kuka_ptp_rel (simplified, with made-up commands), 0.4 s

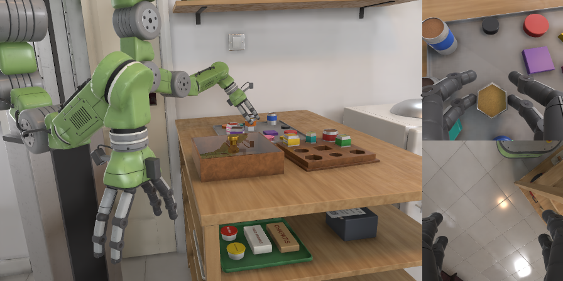R joints 10 -22 71 68 109 160 8, 451 -266 927, 0 0 -100, -1 100 0, 126, tips 18 -74 147, 18 74 147, -18 74 147, -18 -74 147. L joints 86 -4 68 36 59 -96 61, 241 726 910, 51 27 -82, 47 -89 0, 41, tips 18 28 147, 18 -29 146, -18 -30 147, -18 28 147. Torso joints 725. Base. Camera 830 -648 1226, -49 83 -27, 87 50 -4

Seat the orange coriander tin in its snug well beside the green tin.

L: PTP_REL {A1 -0.05, A2 -0.14, A3 1.33, A4 0.00, A5 0.47, A6 -1.34, A7 1.22}
L: GRIP(26.6)
L: SET_thumb({thumb_x 0.0, thumb_y -0.9, thumb_z -0.2})
L: SET_index({index_x 0.0, index_y 2.0, index_z -0.1})
L: SET_middle({middle_x 0.0, middle_y 2.5, middle_z -0.8})
L: SET_ring({ring_x 0.0, ring_y -1.2, ring_z -0.8})
